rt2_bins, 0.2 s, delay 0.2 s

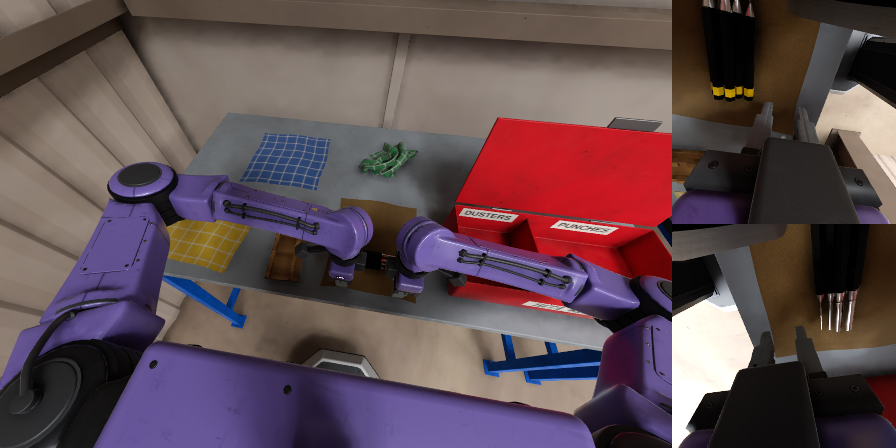R 341 -108 36, 0 0 -100, 100 -3 0, 30. L 346 27 37, 0 0 -100, -100 4 0, 30. Base. Head 9 56. Camera 120 11 601, 55 8 -83, 15 -99 0

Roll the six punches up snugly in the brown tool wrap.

0 128 128 124 128 128 128 173 128 128 124 128 128 128 175 128 128 128 128 128
